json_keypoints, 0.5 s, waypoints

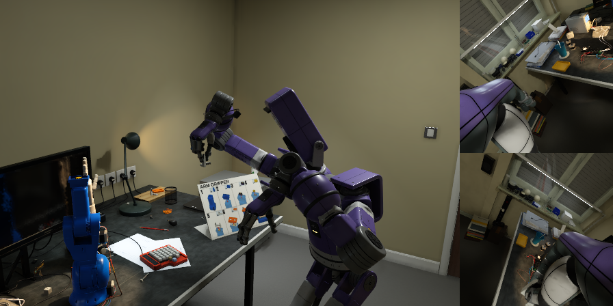R 434 -184 568, 0 0 -100, 97 23 0, 0, tips 16 34 124, 16 55 125, 6 43 69, -10 41 62. L 431 173 422, 0 0 -100, -100 0 0, 96, tips 15 12 123, 21 -106 124, 4 -106 125, -13 -107 122. Base. Camera 1014 1011 908, -49 -84 -23, -87 50 1
{"right": {"points": [433.9, -183.9, 688.4, 424.2, -186.3, 568.4, 443.7, -181.6, 568.4], "thumb": [16.0, 34.2, 123.7], "index": [16.1, 55.3, 125.3], "middle": [6.3, 43.4, 69.3], "ring": [-10.0, 41.3, 61.7]}, "left": {"points": [431.2, 172.7, 542.2, 373.2, 172.7, 422.2, 489.2, 172.8, 422.1], "thumb": [15.1, 12.0, 123.1], "index": [21.1, -105.7, 124.2], "middle": [4.0, -106.2, 125.3], "ring": [-12.5, -106.9, 121.5]}, "base": [0.0, 0.0, 0.000]}

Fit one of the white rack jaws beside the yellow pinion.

{"right": {"points": [433.1, -184.2, 688.5, 423.3, -186.6, 568.5, 442.8, -182.0, 568.5], "thumb": [16.0, 37.1, 123.2], "index": [16.5, 52.5, 124.4], "middle": [6.3, 43.4, 69.9], "ring": [-9.9, 41.4, 61.7]}, "left": {"points": [430.2, 172.4, 542.7, 372.3, 172.4, 422.6, 488.3, 172.5, 422.7]}, "base": [143.5, 22.0, -0.163]}
